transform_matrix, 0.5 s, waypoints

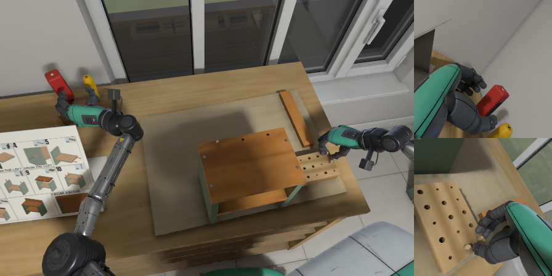R 494 -249 60, -1 0 -100, 71 70 0, 16, tips 15 32 125, 24 62 125, 6 62 125, -10 41 66, -22 39 59. L 645 522 228, 89 40 -21, 38 -92 -13, 52, tips 15 -13 124, 21 -80 125, 4 -81 125, -13 -81 121, -27 -82 109. Base. Camera 98 175 880, 50 -3 -87, -6 -100 1
right matrix: -0.702 0.712 -0.006 0.494 0.712 0.702 0.001 -0.249 0.005 -0.004 -1.000 0.060; gripper: 0.016; thumb: 0.015 0.032 0.125; index: 0.024 0.062 0.125; middle: 0.006 0.062 0.125; ring: -0.010 0.041 0.066; little: -0.022 0.039 0.059
left matrix: 0.246 0.376 0.893 0.645 -0.040 -0.917 0.398 0.522 0.968 -0.134 -0.211 0.228; gripper: 0.052; thumb: 0.015 -0.013 0.124; index: 0.021 -0.080 0.125; middle: 0.004 -0.081 0.125; ring: -0.013 -0.081 0.121; little: -0.027 -0.082 0.109
base: 0.000 0.000 0.000

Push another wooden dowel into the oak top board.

right matrix: -0.702 0.712 -0.006 0.494 0.712 0.702 0.001 -0.249 0.004 -0.003 -1.000 0.060; gripper: 0.000; thumb: 0.015 0.040 0.124; index: 0.024 0.054 0.125; middle: 0.006 0.053 0.125; ring: -0.010 0.040 0.065
left matrix: 0.246 0.376 0.893 0.645 -0.040 -0.917 0.398 0.522 0.968 -0.134 -0.211 0.227; middle: 0.004 -0.080 0.125
